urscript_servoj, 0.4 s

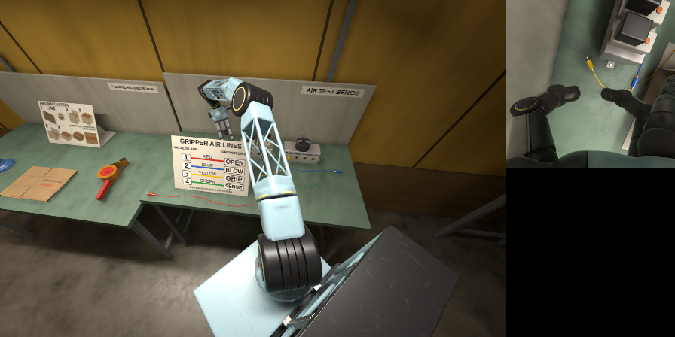R joints 30 67 33 52 -47 78 -147, 876 -331 961, -16 -24 -96, -85 53 1, 33, tips 0 -29 158, 30 125 157, 0 27 160, -30 123 158. Torso joints 559. Base. Camera 2 155 1708, 52 -41 -75, -62 -78 0
servoj([0.5278, 1.1671, 0.5709, 0.9071, -0.8196, 1.3578, -2.5588])
rq_move(199)
set_thumb([0.000, -0.029, 0.158])
set_index([0.030, 0.125, 0.157])
set_middle([0.000, 0.027, 0.160])
set_ring([-0.030, 0.123, 0.158])
set_torso([0.559])
set_base([0.000, 0.000, 0.0000])

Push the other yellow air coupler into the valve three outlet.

servoj([0.5895, 1.1310, 0.5852, 1.0585, -0.8535, 1.2013, -2.4169])
rq_move(198)
set_thumb([0.000, -0.030, 0.158])
set_middle([0.000, 0.028, 0.160])
set_ring([-0.030, 0.125, 0.157])
set_base([0.000, 0.000, -0.0001])
